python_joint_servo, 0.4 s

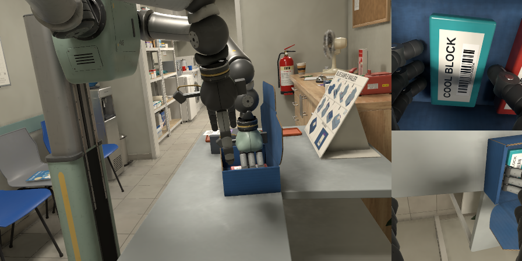R joints 108 73 -116 114 -67 11 34, 456 -337 204, 5 27 -96, -13 96 26, 126, tips 0 -75 145, 23 73 147, 0 74 146, -23 74 147. L joints 81 -14 -120 61 -61 4 84, 502 -106 21, 1 0 -100, -11 99 0, 68, tips 0 43 145, 23 -42 146, 0 -43 146, -23 -42 147. Torso joints 835. Base. Camera 523 -1057 393, -18 96 -22, 98 16 -10
right.servo_j([1.883, 1.273, -2.027, 1.995, -1.178, 0.189, 0.599])
right.gripper.move(0.126)
right.move_thumb(0.000, -0.075, 0.145)
right.move_index(0.023, 0.073, 0.147)
right.move_middle(0.000, 0.074, 0.146)
right.move_ring(-0.023, 0.074, 0.147)
left.servo_j([1.413, -0.238, -2.087, 1.060, -1.072, 0.073, 1.474])
left.gripper.move(0.068)
left.move_thumb(0.000, 0.043, 0.145)
left.move_index(0.023, -0.042, 0.146)
left.move_middle(0.000, -0.043, 0.146)
left.move_ring(-0.023, -0.042, 0.147)
torso.move(0.835)
base.move(0.000, 0.000, 0.000)

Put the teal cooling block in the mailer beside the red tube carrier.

right.move_middle(0.000, 0.074, 0.147)
left.servo_j([1.433, -0.227, -2.070, 1.092, -1.089, 0.069, 1.488])
left.gripper.move(0.069)
left.move_thumb(0.000, 0.044, 0.145)
left.move_index(0.023, -0.045, 0.147)
left.move_ring(-0.023, -0.043, 0.147)
